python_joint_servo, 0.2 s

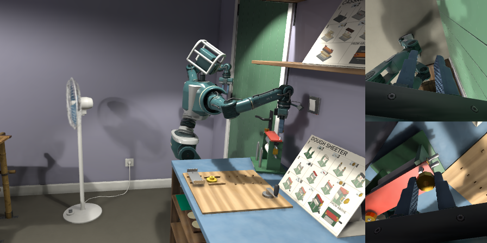R joints 89 96 -69 93 91 -111 -149, 318 -574 248, -1 -1 -100, -56 -83 1, 25. L joints -1 116 22 116 -57 96 92, 329 358 318, -1 0 -100, 86 -52 -1, 27. Torso joints 369. Base. Camera -511 -1954 630, 20 95 -23, 98 -20 4
right.servo_j([1.559, 1.667, -1.203, 1.618, 1.581, -1.931, -2.592])
right.gripper.move(0.025)
left.servo_j([-0.013, 2.030, 0.379, 2.022, -1.000, 1.671, 1.599])
left.gripper.move(0.027)
torso.move(0.369)
base.move(0.000, 0.000, 0.000)

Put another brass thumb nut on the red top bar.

right.servo_j([1.545, 1.650, -1.212, 1.632, 1.585, -1.909, -2.605])
right.gripper.move(0.012)
left.servo_j([-0.012, 2.029, 0.379, 2.023, -1.000, 1.671, 1.599])
